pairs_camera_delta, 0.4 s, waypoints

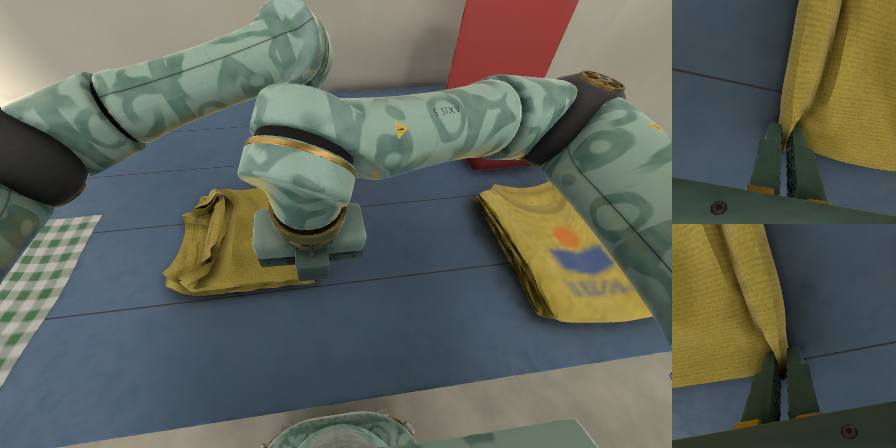R -33 64 346, -5 54 84, 99 -7 11, 7. L -54 -67 440, -3 63 78, -99 8 -10, 7. Base. Head -7 54. Camera 352, 0 -58 -81

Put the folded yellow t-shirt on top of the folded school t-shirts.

R: position x=-6 y=-30 z=-44 rotation rx=+0.0 ry=+2.2 rz=-1.6 grip=-3 | L: position x=-5 y=-30 z=-44 rotation rx=+0.0 ry=+1.5 rz=-1.2 grip=-2 | base forward=+0 left=+0 turn_left=+0.0 | head pan=+0.1 tilt=-0.2
